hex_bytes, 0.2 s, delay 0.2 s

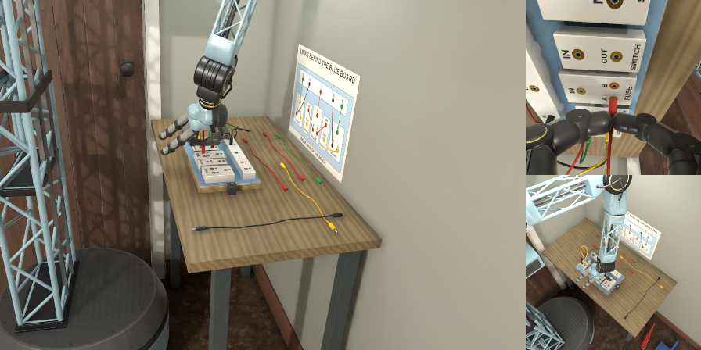R -141 537 1272, -13 89 43, -95 1 -30, 0, tips 0 -13 158, 30 121 160, 0 9 160, -30 121 160. Camera 616, 4 44 90, 100 -8 0

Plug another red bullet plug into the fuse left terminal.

80A7F7813800800800FFF8007F1816800800800800824816800800800
